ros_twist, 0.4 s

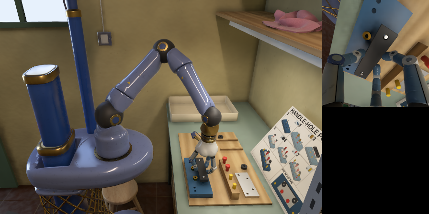R 444 -63 64, -3 1 -100, 100 -3 -3, 34, tips 0 -32 147, 18 13 144, -17 14 145. Base. Camera 229 -823 744, 4 89 -45, 100 -5 -1

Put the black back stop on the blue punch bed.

twist: {linear: {x: 0.000, y: 0.000, z: -0.014}, angular: {x: 0.00, y: 0.00, z: 0.00}}
gripper: {position: 0.020}
thumb: {thumb_x: 0.000, thumb_y: 0.000, thumb_z: 0.000}
index: {index_x: 0.000, index_y: 0.000, index_z: 0.000}
middle: {middle_x: 0.000, middle_y: 0.000, middle_z: 0.000}
cmd_vel: {linear: {x: 0.000, y: 0.000}, angular: {z: 0.000}}
